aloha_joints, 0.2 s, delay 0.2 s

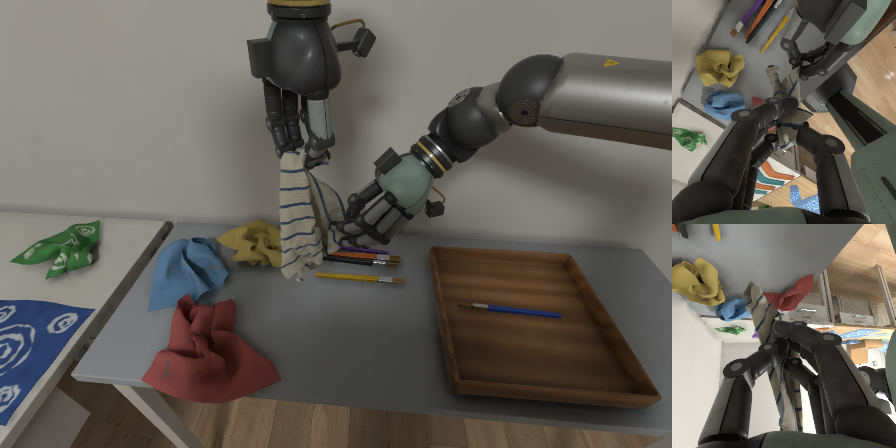R joints 116 33 -111 97 -34 50 -21, 506 20 217, -28 69 -67, -93 -38 0, 0, tips 0 -5 145, 23 -2 144, 0 10 149, -23 -6 144. L joints 162 3 -141 93 -46 70 -149, 497 74 350, -1 2 -100, -78 -63 -1, 0, tips 0 4 144, 23 6 144, 0 -11 150, -23 5 144. Torso joints 616. Base. Camera 139 5 551, 75 7 -65, 9 -100 0
[2.820, 0.059, -2.466, 1.617, -0.808, 1.214, -2.594, 0.00, 0.000, 0.004, 0.144, 0.023, 0.006, 0.144, 0.000, -0.011, 0.150, -0.023, 0.005, 0.144, 2.022, 0.579, -1.938, 1.693, -0.591, 0.880, -0.371, 0.00, 0.000, -0.005, 0.145, 0.023, -0.002, 0.144, 0.000, 0.010, 0.149, -0.023, -0.006, 0.144, 0.616, 0.000, 0.000, 0.000]

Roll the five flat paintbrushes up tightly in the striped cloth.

[2.807, 0.395, -2.241, 1.872, -0.885, 0.931, -2.551, 0.00, 0.000, -0.007, 0.138, 0.023, 0.006, 0.143, 0.000, 0.005, 0.143, -0.023, 0.005, 0.144, 2.167, 0.533, -2.022, 1.626, -0.688, 1.002, -0.471, 0.00, 0.000, 0.008, 0.139, 0.023, -0.002, 0.145, 0.000, -0.004, 0.144, -0.023, -0.007, 0.144, 0.616, 0.000, 0.000, 0.000]
